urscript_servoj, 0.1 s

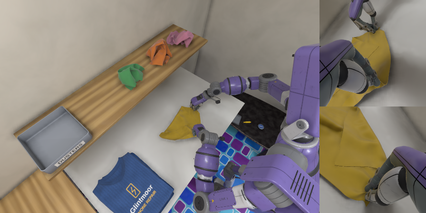R joints 76 49 -76 88 75 -38 -16, 526 -165 796, 0 0 -100, 65 76 0, 0, tips 14 39 125, 21 51 126, 4 49 125, -13 47 122. L joints 42 29 -48 125 23 -77 20, 388 14 839, 0 0 -100, -77 64 0, 0, tips 12 -58 119, 20 -49 122, 2 -61 125, -13 -53 121. Torso joints 449. Base. Camera 288 509 1826, 36 -42 -83, -76 -65 0
servoj([1.3259, 0.8519, -1.3270, 1.5391, 1.3166, -0.6637, -0.2719]) # right
rq_move(255) # right
set_thumb([0.014, 0.039, 0.125]) # right
set_index([0.021, 0.051, 0.126]) # right
set_middle([0.004, 0.049, 0.125]) # right
set_ring([-0.013, 0.047, 0.122]) # right
servoj([0.7394, 0.5056, -0.8411, 2.1748, 0.3996, -1.3360, 0.3448]) # left
rq_move(255) # left
set_thumb([0.012, -0.058, 0.119]) # left
set_index([0.020, -0.049, 0.122]) # left
set_middle([0.002, -0.061, 0.125]) # left
set_ring([-0.013, -0.053, 0.121]) # left
set_torso([0.449])
set_base([0.000, 0.000, 0.0000])

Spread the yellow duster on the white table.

servoj([1.3221, 0.8499, -1.3281, 1.5347, 1.3177, -0.6581, -0.2765]) # right
set_thumb([0.021, 0.084, 0.098]) # right
set_index([0.018, 0.024, 0.111]) # right
set_middle([0.005, 0.038, 0.118]) # right
servoj([0.7399, 0.5054, -0.8410, 2.1755, 0.3995, -1.3370, 0.3451]) # left
rq_move(254) # left
set_thumb([0.020, -0.083, 0.101]) # left
set_index([0.019, -0.033, 0.113]) # left
set_middle([0.004, -0.047, 0.119]) # left
